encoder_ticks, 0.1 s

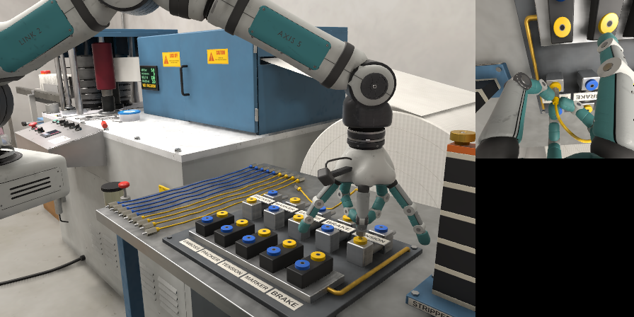R joints 62 53 67 3 59 -77, 386 -595 882, 4 1 -100, 97 24 4, 12, tips 0 -14 130, 98 -32 141, 9 11 130, -9 10 130, -98 -32 141. Torso joints 654. Base. Camera -288 -756 1189, 82 50 -26, 51 -86 -3
2755,2651,2811,2079,2722,1169,12,0,-14,130,98,-32,141,9,11,130,-9,10,130,-98,-32,141,654,0,0,2048

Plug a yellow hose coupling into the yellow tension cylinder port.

2750,2654,2808,2058,2726,1184,8,0,-12,129,99,-33,140,7,9,130,-6,9,129,-99,-32,140,654,0,0,2048
